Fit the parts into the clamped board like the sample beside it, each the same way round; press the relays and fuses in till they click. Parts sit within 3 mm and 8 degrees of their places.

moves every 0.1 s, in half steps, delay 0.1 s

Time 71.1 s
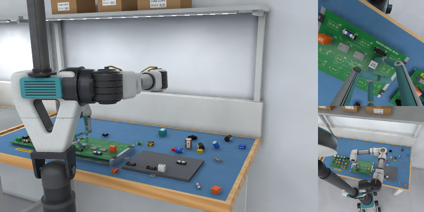C514 R409636609500600500410501543048t500553654i518508702m483508701e496556599

hold
hold
hold
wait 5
R498500499
R498502499
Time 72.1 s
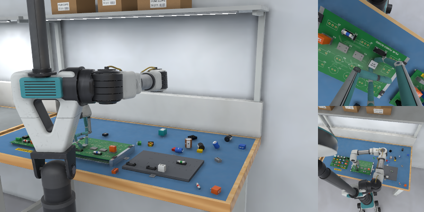C514 R409636609500600500410500543048t500553654i518508702m483508701e496557599

R498504499
hold
hold
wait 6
Ri504502500m494503500
Ri505503500
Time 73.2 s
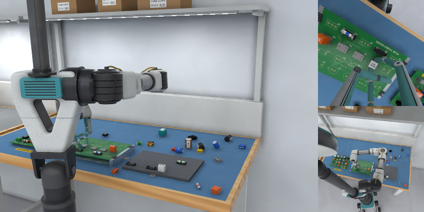C514 R409637609500600500410500543048t500553654i518508702m483508701e496557599

Ri506504500
Ri506503501
Ri503502501m501500500
Ri500500502
Ri497498501m502499500
Ri496497501
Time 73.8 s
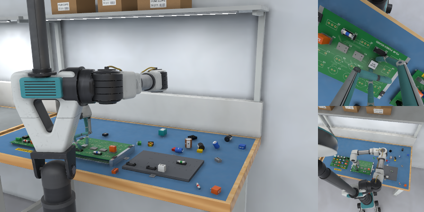C514 R409637609500600500410500543056t500553654i522511702m478511701e496557599

Ri494496500
Ri494496499
Ri494497498
Ri498499498
Ri501501498
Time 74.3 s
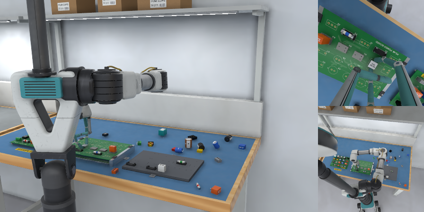C514 R409637609500600500410500543051t500553654i517508702m479511701e496557599

Ri503503499
R504488498501506498500i504504500
R513466499498514496500i503502501m499500500
R532456500496532492500i501501500
R552466502494554488500m499501499
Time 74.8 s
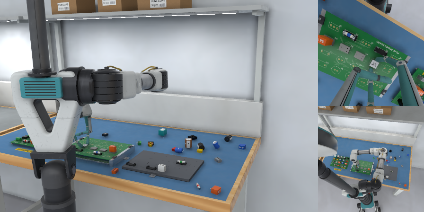C514 R410634609501600499412502548055t500553654i522511701m479511701e496556599

R568482503493570483500m500501499
R577492505492578480500i500501499e534486482
R577494505493580478500
R579494506497580476500
R577496505498580474500
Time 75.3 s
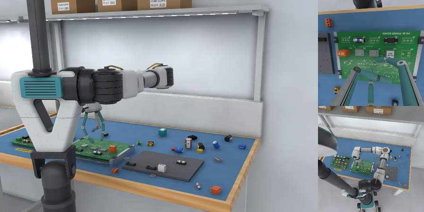C514 R426631610511599491448514584055t500553654i521512700m479512700e503553596

R578498508499580473500
R578498508503580471500
R576498509504578469500
R576498509506578467500
R578500510507576466500e517476490
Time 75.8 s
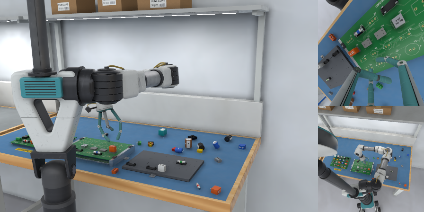C514 R443631611523596482506517598055t500553654i521512700m479512700e508551593

R578502510510576465500e513466492
R577504512513574463500e513464492
R578508510515574461500e510462492
R580508511515572461500e506470495
R581510513516572460500e506478495
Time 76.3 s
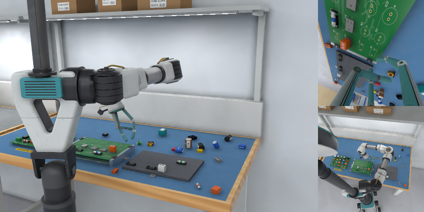C514 R461632613535590472560502580055t500553654i521512700m479512700e511545591

R581510513518570459500
R581512513521568456500e501484498
R581510513522566454500e496484502
R580510514525566454500e496486502
R581510513525564454500
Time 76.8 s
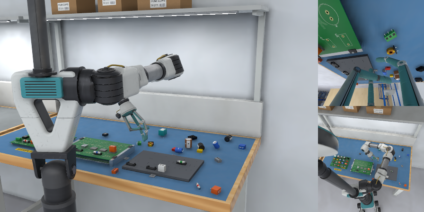C514 R480634616545582464587470539055t500553654i521512700m479512700e511541590

R583510514527562453500
R584510512527560451500
R584510512528558449500
R584510512530556450500
R578510510527550453500
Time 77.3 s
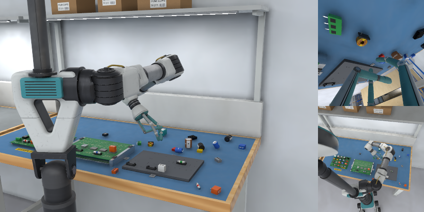C514 R498636619554572456577437491055t500553654i521512700m479512700e511542591

R568510508526542459500
R551512506521532466500
R538518505515522474500
R525516503511514484500
R512510501507508490500
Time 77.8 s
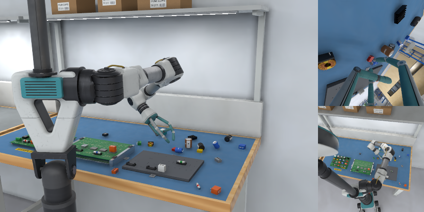C514 R511639620559565452553424462055t500553654i521512700m479512700e511545591

hold
hold
R497498498
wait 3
Ri502501500m498502499
hold
hold
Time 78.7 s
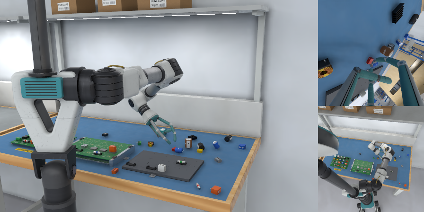C514 R512640621560564452550423460055t500553654i522512700m479512700e510546592

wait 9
R498496499
hold
hold
R501486496516510499500
R505478493531524497500
R508474491547538496500
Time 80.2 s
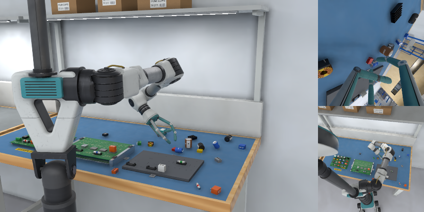C514 R513639621559566453548425455058t500553654i523513700m477513699e511545591

R512478489556550497500
R514482490560556498500
R515484489560562501500
R515486489558564501500
R515486486555568504500e567488417
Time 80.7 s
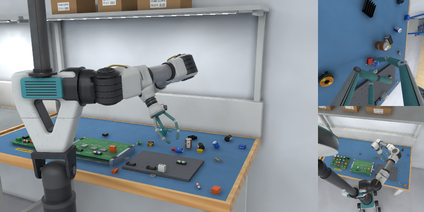C514 R515637620544582464522451416058t500553654i523513700m477513699e525540579

R515486486551570506500
R516488484549572510500
R517490483545574512500
R517490483541576514500
R517490483537576516500
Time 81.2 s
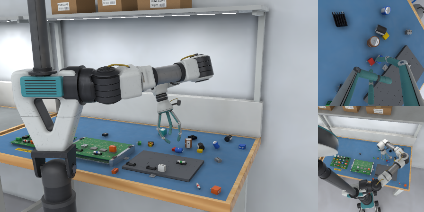C514 R517636618524595479476485404058t500553654i523513700m477513699e539539560

R518490481536576518500
R516492480532578520500
R518494478529578525500
R516496480525578527500
R516498480523578530500
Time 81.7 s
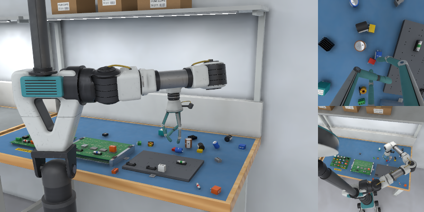C514 R520635615502600497428499431058t500553654i523513700m477513699e548543538

R515498479519578533500
R514500476514578536500
R513500477511578540500
R513502477508576542500e504522410
R512502479506576543500e499522417
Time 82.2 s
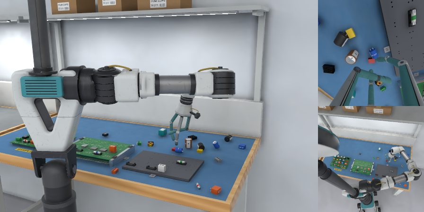C514 R522635612479597514404482480058t500553654i523513700m477513699e552547518

R510504478502574546500e496520424
R509502480499570548500e492518431
R509504480496566548500
R507506483495558545500
R504508483495548538500
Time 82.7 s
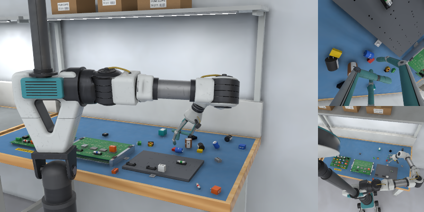C514 R523636609459587529417451528058t500553654i523513700m477513699e551551502

R504512488494536530500
R501514491496526524500
R499512494497516515500
hold
hold
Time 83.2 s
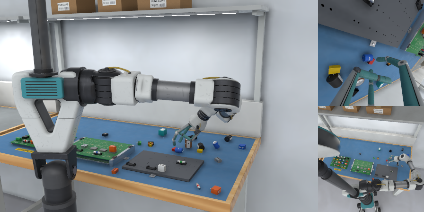C514 R523638608451579537437439547058t500553654i523513700m477513699e550552496

hold
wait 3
R493510507
R487524515
R484534523500498500500
R485532521
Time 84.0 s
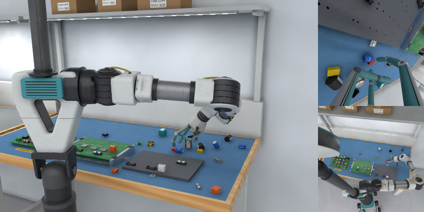C514 R523640609451579537437438547058t500553654i523513700m477513699e551552498

R489528512
R494522505
R496514499
hold
hold
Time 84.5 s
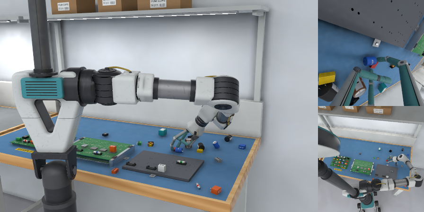C514 R521647612450579536437438547058t500553654i523513700m477513699e551552504

hold
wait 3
Ri495497501m504498501
hold
Ri495497500m504497501
Ri493496499m505497500
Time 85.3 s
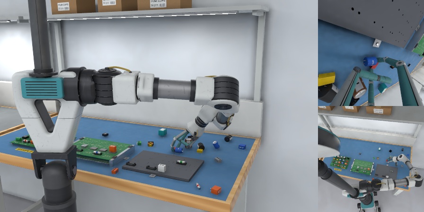C514 R521647612450579537437438547053t500553654i519511701m480512700e551552504

Ri493496499m506496500
Ri493497499
Rm507497499
Rm508497499
hold
hold
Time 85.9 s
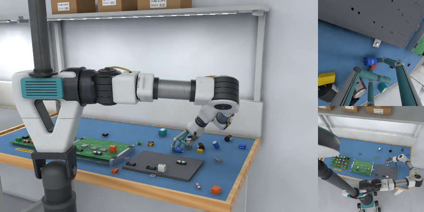C514 R521647612450579537437438547049t500553654i517508701m481510701e551552504

R497488498i493499499
R497478498
R497466498
R497462498
R498470499
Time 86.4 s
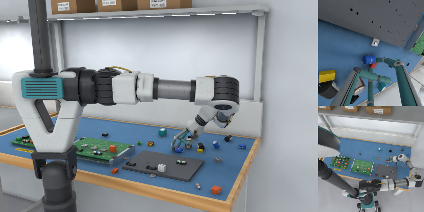C514 R521644612450579537437438547049t500553654i517508701m482509702e551551502

hold
R498492499
hold
hold
hold
hold
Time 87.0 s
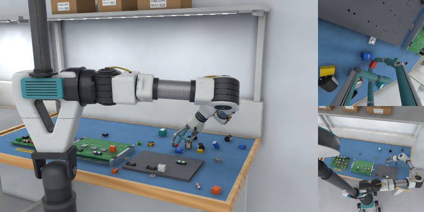C514 R521641612450579537437438547049t500553654i517508701m482509702e551551501

R487490501506482492500
R477484501513462482500
R464478502518440474500
R459476503521428470500
R455474505521422470500
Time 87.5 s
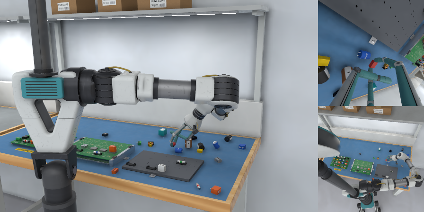C514 R517639612451581531422443526049t500553654i517508701m482508702e551551504

R453474504521418473500
R451472505522416476500
R451472505522416479500
R451474505523416482500
R451474505522416486500
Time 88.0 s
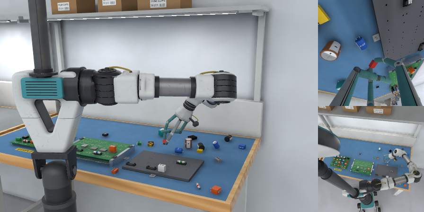C514 R508634612452587515415459467049t500553654i517508701m482508702e552549514

R449476504521414488500
R449476504521414490500
R447476502519414494500e494484561
R446476501519414496500
R446476501520414499500
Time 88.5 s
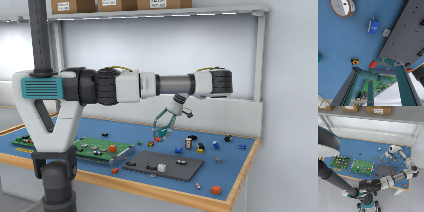C514 R498630612454589499450473418049t500553654i517508701m482508702e551548526

R447482500519414504500
R447488500520412506500
R445492498518412510500
R445496498518414513500
R443498497517414514500e478498563
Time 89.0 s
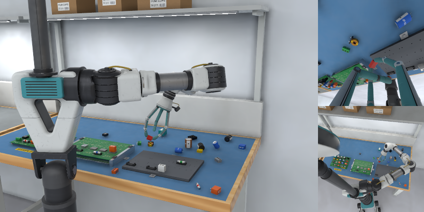C514 R487627612457589483510486401049t500553654i517508701m482508702e548546540

R445498496516414519500
R445498496517416521500
R447498495517416524500
R447498492516416526500
R449498494516418530500
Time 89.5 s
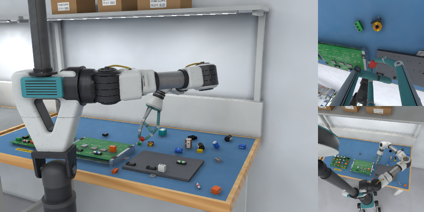C514 R476627610460586468567503426049t500553654i517508701m482508702e543546553

R448498491514418532500e471512553
R450498492514420536500e468512556
R450498492513420538500
R451500490513422541500
R452498491514422544500
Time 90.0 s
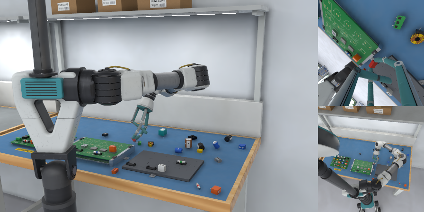C514 R466627608463580452593529476049t500553654i517508701m482508702e536549565

R452498491511424547500
R454498493510426548500
R454500493508428552500
R457500492508430555500e460530540
R457500492510432556500
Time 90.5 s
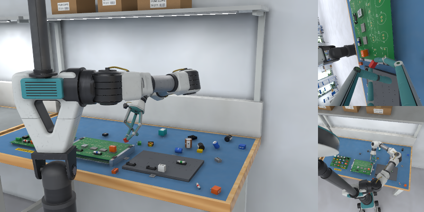C514 R457627605466571439575560528049t500553654i517508701m482508702e529555575

R459502493508436555500
R464506492507446549500
R472508495506456541500
R481518496503472527500
R488526496501484516500
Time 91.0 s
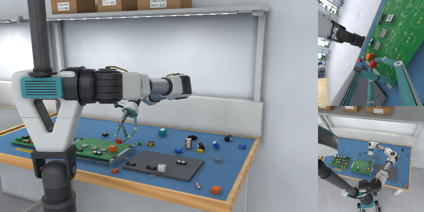C514 R450627604469563429533577554049t500553654i517508701m482508702e521561582

R494524498
hold
hold
hold
hold
hold
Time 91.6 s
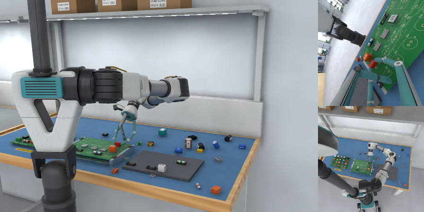C514 R449631604470562428527578556049t500553654i517508701m482508702e518564583

hold
R499500497502500501500
R501504498505500503500
R501506498507500505500
R499506497
R499504494
R499504494
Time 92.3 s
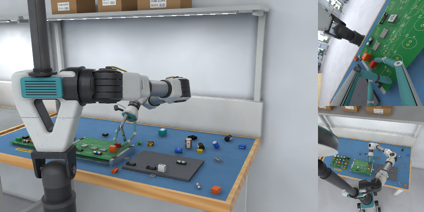C514 R450632604468563429525577558049t500553654i517508701m482508702e519565582

hold
R499504497
hold
hold
hold
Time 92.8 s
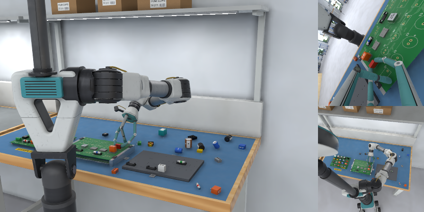C514 R450633603468563429525577558049t500553654i517508701m482509702e520565582

R497498498
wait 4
R498498499
R498500499
R498502499
R498504499
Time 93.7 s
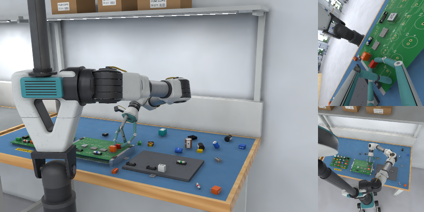C514 R450634603468563429525577558049t500553654i517508701m482508702e520565582

R498504499
hold
hold
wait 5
Ri506503500m496502500
Rm495503500
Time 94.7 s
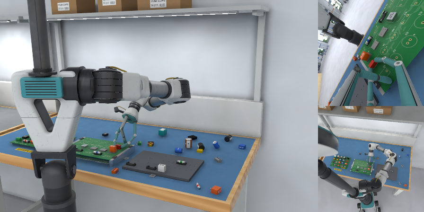C514 R450635604468563429525577558049t500553654i517508701m482508702e519566582

Rm494504500
Ri502502499m498502499
Ri499501499m501501499
Rm502501499
Rm502501499
Ri499501499
Rm500500499
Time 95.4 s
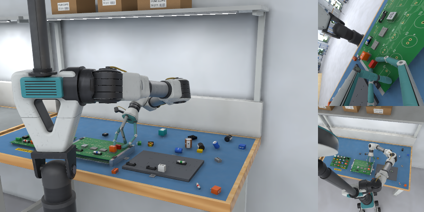C514 R450635603468563429525577558055t500553654i521512700m479512700e519566582

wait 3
R508472503503502492500
R520450509507502483500
R546448525516504467500e516438499
R569466533522506454500e514430500
R586486545529508444500
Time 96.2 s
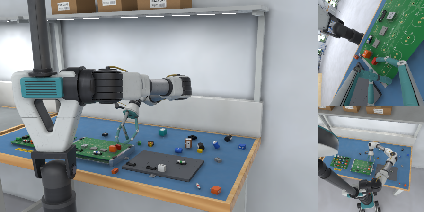C514 R453629605473568432532573561055t500553654i521512699m479512699e521561581

R592496547531510441500
R593500548535510439500
R593502548535512439500
R593504548537512440500
R593506548539512444500
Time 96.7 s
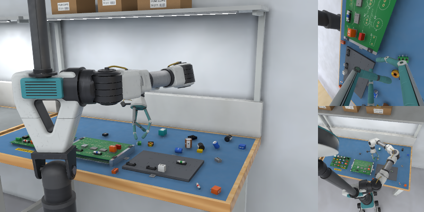C514 R475630617502587451561538570055t500553654i521512699m479512699e523548581

R595508546540512445500
R595508546542512446500
R595510546543512445500
R593512548544512448500
R593514548545512449500e502486497
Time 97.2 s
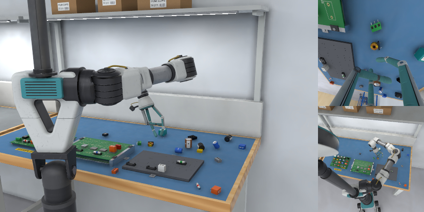C514 R497632629534591475573491567055t500553654i521512699m479512699e525541579

R595514549549512451500e497490501
R595516546547510453500
R592514547548508455500
R582516540543506459500
R570516536538504466500
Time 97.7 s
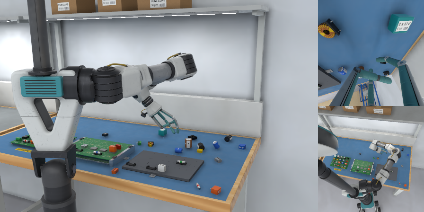C514 R520635641563577500567445550055t500553654i521512699m479512699e524539579

R552518526530504474500
R536520518521502483500
R520516509
R508510503506500495500
hold
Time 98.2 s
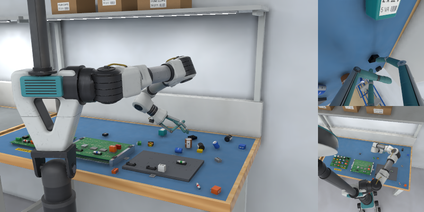C514 R532639648576564512557425535055t500553654i521512699m479512699e523543580

R498498499
R498496499
hold
hold
Ri506503500m494504500
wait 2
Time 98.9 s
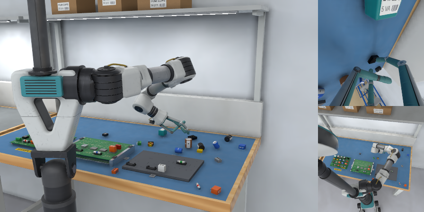C514 R532639648577563513556424534057t500553654i523513700m478513699e523543581

hold
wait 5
R505504496505492503500
R512512494510486507500
R518514491513480509500
R520514489516476509500
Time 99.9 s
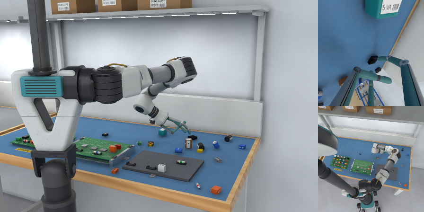C514 R533640648575564517556425534065t500553654i527515700m473516700e525543578

R520514489519474508500
R520514489517476507500
R516514491515480506500
R512516494511484505500
R505516496
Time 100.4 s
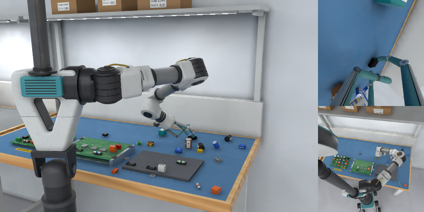C514 R537644648567565536555424535065t500553654i527515700m473516700e535543567

R499516497
hold
R497504498
hold
hold
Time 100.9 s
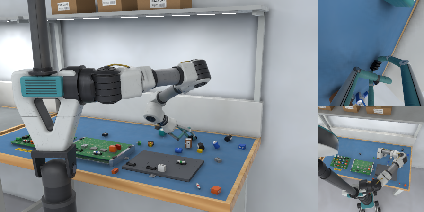C514 R538647648565565541554424535065t500553654i527515700m473516700e536544564

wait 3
Ri493496501m507496501
hold
Ri493496500m507496500
Ri491495499m508495499
Ri490496499m509495499
